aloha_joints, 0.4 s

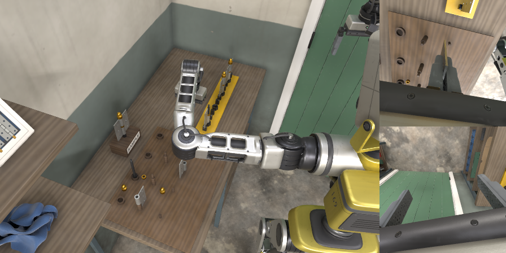R joints 151 -1 -126 60 -23 101 -134, 403 -4 478, 0 0 -100, 0 100 0, 110. L joints 74 96 -64 96 -87 100 -16, 321 536 215, 0 0 -100, -28 -96 1, 3. Torso joints 426. Base. Camera -503 453 1082, 65 7 -76, 11 -99 0
[1.293, 1.680, -1.115, 1.680, -1.517, 1.751, -0.272, 0.02, 2.641, -0.021, -2.204, 1.042, -0.394, 1.755, -2.340, 1.00, 0.426, 0.000, 0.000, 0.000]

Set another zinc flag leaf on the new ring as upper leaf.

[1.360, 1.270, -1.028, 1.468, -1.672, 1.904, -0.113, 0.00, 2.641, -0.020, -2.204, 1.043, -0.393, 1.755, -2.340, 1.00, 0.426, 0.000, 0.000, 0.000]
